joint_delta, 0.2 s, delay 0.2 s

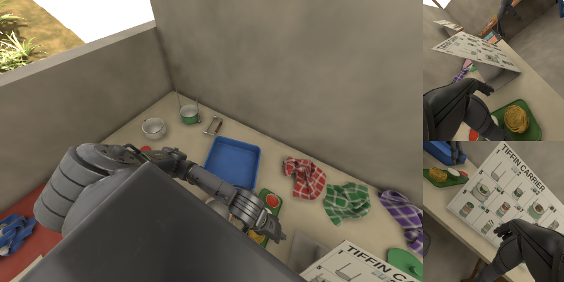R joints 27 117 -133 133 -87 -47 149, 59 -401 916, 0 0 -100, 100 0 0, 81, tips 13 -10 103, 18 89 104, 3 90 105, -11 90 102, -24 88 86. L joints 28 21 -82 130 23 -74 17, 223 -89 916, -1 0 -100, -24 97 0, 81, tips 13 10 103, 20 -88 105, 5 -89 105, -8 -34 56, -18 -33 51. Torso joints 816. Base. Head 35 55. Camera 110 39 1475, 47 33 -82, 57 -82 0

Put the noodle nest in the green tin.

L490506492480489526493500t500500500i500499500m500500500r500500500l500501501 B500500500
